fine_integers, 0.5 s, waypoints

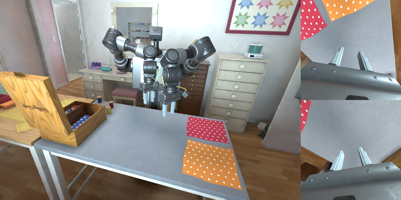R 460 11 196, 0 1 -100, 70 -72 0, 45. L 586 134 197, -1 0 -100, 70 -72 -1, 45. Base. Camera 1285 116 590, -90 -11 -42, -13 99 3
45964,1073,19635,-29080,-11762,-41,4495,58576,13376,19654,-29072,-11781,59,4494,0,0,0

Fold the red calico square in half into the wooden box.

45923,1019,19669,-29075,-11757,-64,4495,58530,13316,19687,-29066,-11774,36,4494,3,0,3019
